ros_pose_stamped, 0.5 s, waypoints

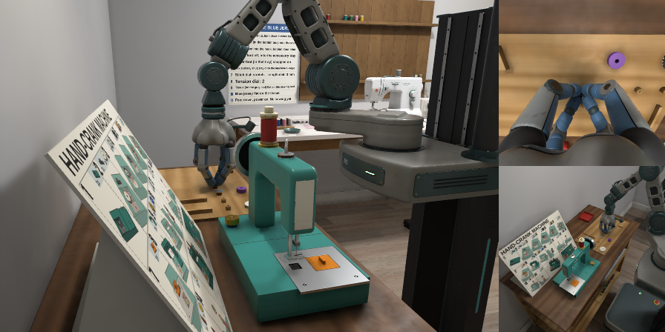R 486 -133 34, 0 0 -100, 70 71 0, 8, tips 0 -13 157, 12 0 157, 0 14 157, -15 0 157. Base. Camera 657 812 324, -26 -93 -26, -96 27 0
pose: {position: {x: 0.4863, y: -0.1328, z: 0.0344}, orientation: {x: 0.381, y: 0.924, z: 0.000, w: 0.000}}
gripper: {position: 0.0080}
thumb: {thumb_x: 0.0000, thumb_y: -0.0129, thumb_z: 0.1573}
index: {index_x: 0.0123, index_y: 0.0000, index_z: 0.1573}
middle: {middle_x: 0.0000, middle_y: 0.0141, middle_z: 0.1575}
ring: {ring_x: -0.0149, ring_y: 0.0000, ring_z: 0.1568}
base: {forward: 0.0000, left: 0.0000, turn_left: 0.000}

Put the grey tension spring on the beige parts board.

pose: {position: {x: 0.4865, y: -0.1326, z: 0.0300}, orientation: {x: 0.381, y: 0.925, z: 0.000, w: 0.000}}
gripper: {position: 0.0133}
thumb: {thumb_x: 0.0000, thumb_y: -0.0167, thumb_z: 0.1576}
index: {index_x: 0.0161, index_y: 0.0000, index_z: 0.1573}
middle: {middle_x: 0.0000, middle_y: 0.0173, middle_z: 0.1577}
ring: {ring_x: -0.0182, ring_y: 0.0000, ring_z: 0.1571}
